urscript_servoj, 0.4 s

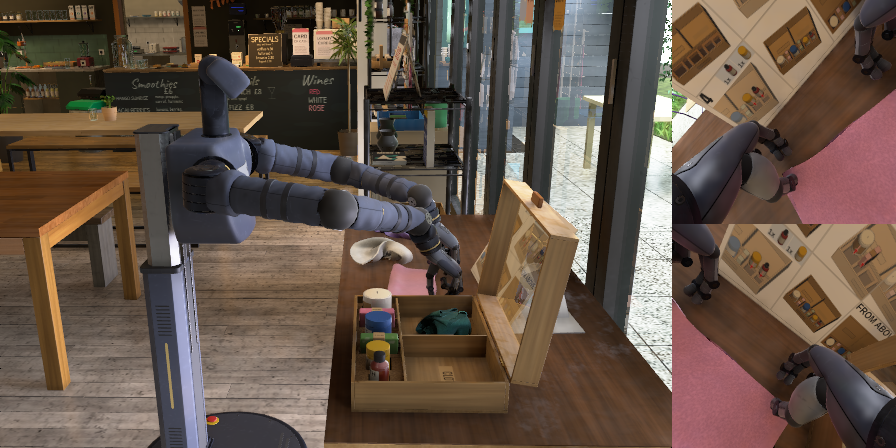R joints 87 21 -107 73 69 -56 60, 644 -80 28, -19 0 -98, 98 6 -19, 27, tips 15 26 124, 23 68 125, 6 67 125, -10 40 66, -22 40 59. L joints 73 25 -83 70 60 -63 38, 661 123 26, -19 4 -98, -96 18 19, 27, tips 15 -26 124, 24 -68 125, 6 -68 125, -10 -40 66, -22 -39 59. Torso joints 677. Base. Camera 470 -1740 743, -6 95 -30, 100 6 -2
servoj([1.5191, 0.3582, -1.8693, 1.2822, 1.2041, -0.9831, 1.0538]) # right
rq_move(184) # right
set_thumb([0.015, 0.026, 0.124]) # right
set_index([0.023, 0.068, 0.125]) # right
set_middle([0.006, 0.067, 0.125]) # right
set_ring([-0.010, 0.040, 0.066]) # right
set_little([-0.022, 0.040, 0.059]) # right
servoj([1.2823, 0.4444, -1.4507, 1.2161, 1.0555, -1.1080, 0.6559]) # left
rq_move(184) # left
set_thumb([0.015, -0.026, 0.124]) # left
set_index([0.024, -0.068, 0.125]) # left
set_middle([0.006, -0.068, 0.125]) # left
set_ring([-0.010, -0.040, 0.066]) # left
set_little([-0.022, -0.039, 0.059]) # left
set_torso([0.677])
set_base([0.000, 0.000, 0.0000])

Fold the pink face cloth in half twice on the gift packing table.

servoj([1.5355, 0.3706, -1.8677, 1.3131, 1.1913, -0.9904, 1.0591]) # right
set_index([0.024, 0.068, 0.125]) # right
servoj([1.2993, 0.4751, -1.4526, 1.2646, 1.0663, -1.0929, 0.6243]) # left
rq_move(109) # left
set_thumb([0.015, -0.011, 0.124]) # left
set_index([0.024, -0.083, 0.125]) # left
set_middle([0.006, -0.083, 0.125]) # left
set_little([-0.021, -0.039, 0.059]) # left
set_torso([0.678])
set_base([0.000, 0.000, 0.0005])
